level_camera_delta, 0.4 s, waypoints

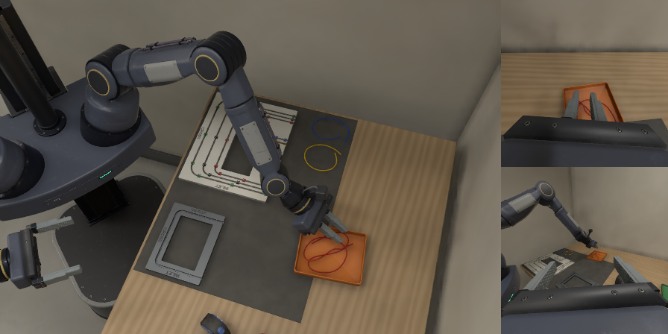R -424 1033 425, 94 7 32, 33 -7 -94, 110. L 166 1224 522, 71 61 -36, -46 0 -89, 20. Camera 1316, -4 86 51, 100 4 0

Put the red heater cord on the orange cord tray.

R500500500500500500500 L463429519500500500540
